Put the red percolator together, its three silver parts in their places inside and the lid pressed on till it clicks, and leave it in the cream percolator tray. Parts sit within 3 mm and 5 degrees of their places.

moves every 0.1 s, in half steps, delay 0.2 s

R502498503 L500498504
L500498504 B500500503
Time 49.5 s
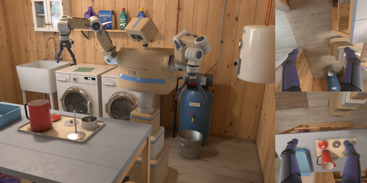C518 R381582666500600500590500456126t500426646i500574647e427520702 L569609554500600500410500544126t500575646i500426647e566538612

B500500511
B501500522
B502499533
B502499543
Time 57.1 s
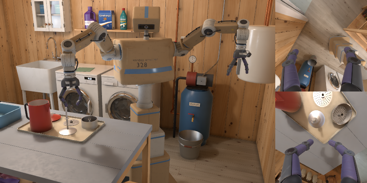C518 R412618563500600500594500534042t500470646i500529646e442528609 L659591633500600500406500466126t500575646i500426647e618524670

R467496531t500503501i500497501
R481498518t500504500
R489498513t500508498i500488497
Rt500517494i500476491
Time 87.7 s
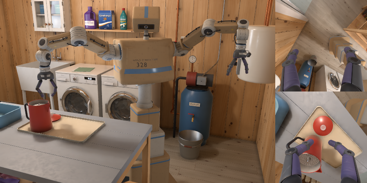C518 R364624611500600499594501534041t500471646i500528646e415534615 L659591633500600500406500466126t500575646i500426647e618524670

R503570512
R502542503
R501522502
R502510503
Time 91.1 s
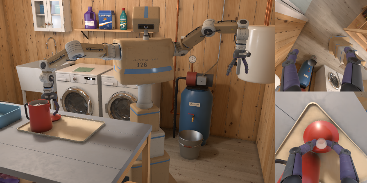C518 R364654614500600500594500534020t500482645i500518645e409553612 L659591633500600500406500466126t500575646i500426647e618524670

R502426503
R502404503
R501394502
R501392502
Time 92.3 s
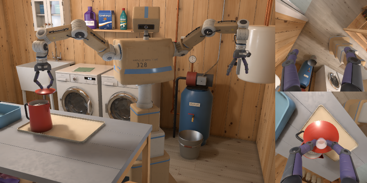C518 R363606601500600501594500534019t500482645i500518645e414525622 L659591634500600500406500466126t500575646i500426647e618524670

R495518443
R498524473
R502520492
R503512501
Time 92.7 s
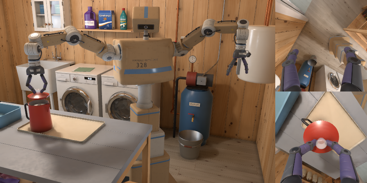C518 R360608583500600501594499534019t500482645i500518645e404534625 L659591633500600500406500466126t500575646i500426647e618524670

R502504503
hold
hold
hold
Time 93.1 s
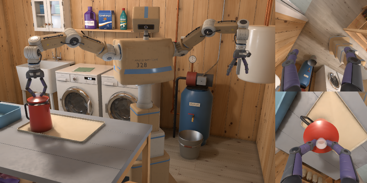C518 R360612582500600500594500534019t500482645i500518645e403537623 L659591633500600500406500466126t500575646i500426647e618524671

hold
hold
hold
R503496505
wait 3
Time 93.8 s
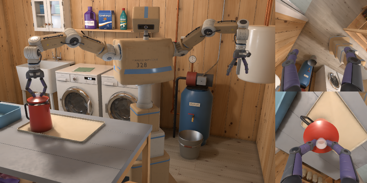C518 R360612582500600500594500534019t500482645i500518645e403537623 L659591633500600500406500466126t500575646i500426647e618524671

R502508503
R502518503
R502518503502500499500
R502510503
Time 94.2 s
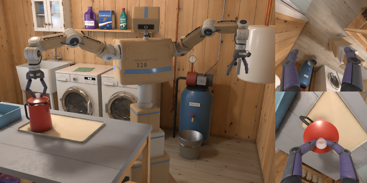C518 R360614582500600500594500534019t500482645i500518645e404537623 L659591633500600500406500466126t500575646i500426647e618524671

R502502503
hold
hold
R502502503
R502508503
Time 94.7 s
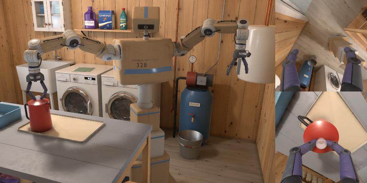C518 R360616582501600501594499534019t500482645i500518645e403539622 L659591633500600500406500466126t500575646i500426647e618524671

R502510503
R502512503
R502514503
R502514503
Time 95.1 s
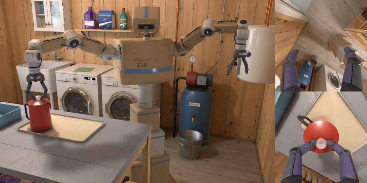C518 R360617582500600501594500534019t500482645i500518645e403540622 L659591634500600500406500466126t500575646i500426647e618524670

hold
hold
R500504504t500512496i500483494
R500498504t500508498i500489497
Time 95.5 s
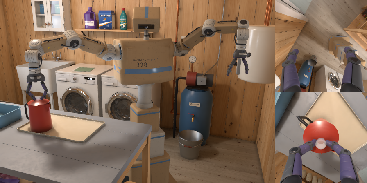C518 R361617582500600501594500534019t500481645i500517645e403540622 L659591634500600500406500466126t500575646i500426647e618524670

R502496503t500503499i500496499
Rt500499500i500501500
Rt500497500i500503500
Rt500497500
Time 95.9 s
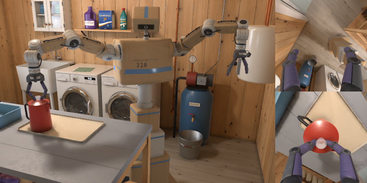C518 R360617582500600501594499534021t500481645i500519645e403539622 L659591633500600500406500466126t500575646i500426647e618524671

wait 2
Rt500499500
R500494504t500495500i500506500
R500480504t500491501i500509501
R502462503i500509501
R504440502t500494501i500507501
